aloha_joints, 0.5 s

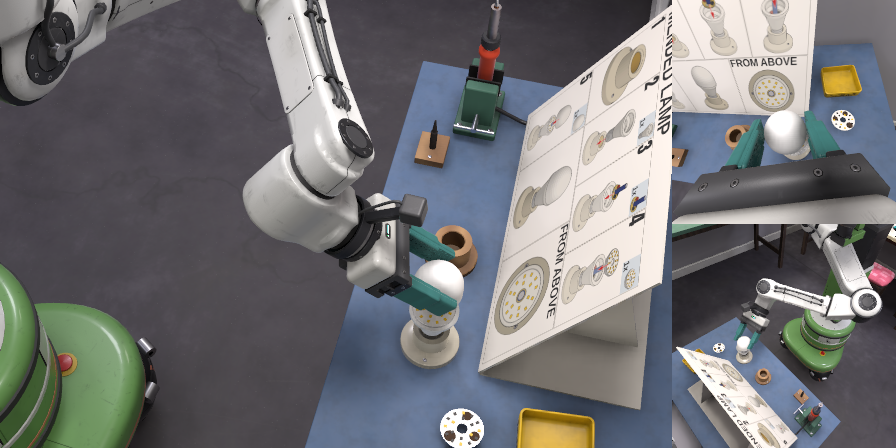R joints -82 71 112 137 -15 -79 100, 732 97 131, 71 21 -68, 29 -96 0, 56. Torso joints 485. Camera 823 -537 1126, -19 55 -82, 95 32 0
[-1.428, 1.237, 1.959, 2.384, -0.253, -1.375, 1.738, 0.60, 0.485]

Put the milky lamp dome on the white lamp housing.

[-1.416, 1.221, 1.993, 2.373, -0.210, -1.355, 1.736, 0.57, 0.485]
